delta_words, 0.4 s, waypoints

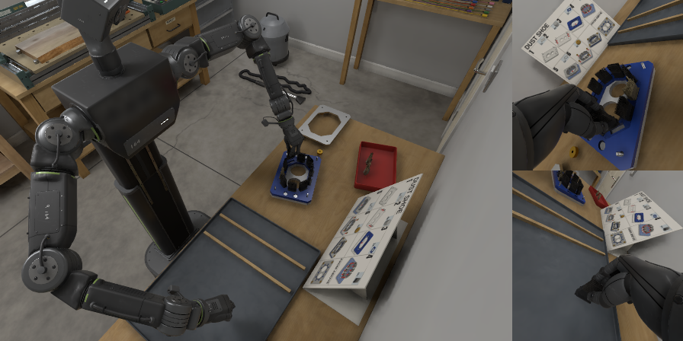R -145 927 243, -1 100 0, 90 1 44, 5, tips 12 29 105, 21 46 106, 5 48 106, -8 36 47, -18 35 43. L 96 936 851, -1 100 -1, -58 0 82, 5, tips 12 -29 105, 20 -45 106, 5 -47 105, -8 -36 47, -18 -35 43. Base. Camera 1873, -4 78 63, 100 5 0

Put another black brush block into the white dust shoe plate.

R right 0 tipaway 0 close 5t502511497i498493497m500496498r500500500l500500500 L down 16 tipaway 0 close 5t502489497i498506498m500504498r500500500l501501501 B500500500
